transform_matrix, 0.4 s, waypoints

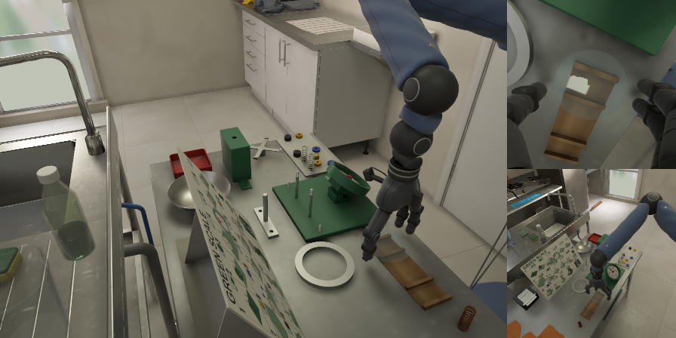R 674 -82 36, 0 0 -100, -94 -34 0, 121, tips 0 -73 177, 15 71 178, -15 71 178. Base. Camera 1149 415 650, -25 -79 -55, -95 32 -3
matrix: 0.343 -0.939 -0.002 0.674 -0.939 -0.343 0.000 -0.082 -0.001 0.001 -1.000 0.036; gripper: 0.121; thumb: 0.000 -0.073 0.177; index: 0.015 0.071 0.178; middle: -0.015 0.071 0.178
base: 0.000 0.000 0.000

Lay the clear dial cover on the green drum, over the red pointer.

matrix: 0.337 -0.941 -0.002 0.675 -0.941 -0.337 0.002 -0.082 -0.002 0.001 -1.000 0.021; middle: -0.015 0.070 0.178
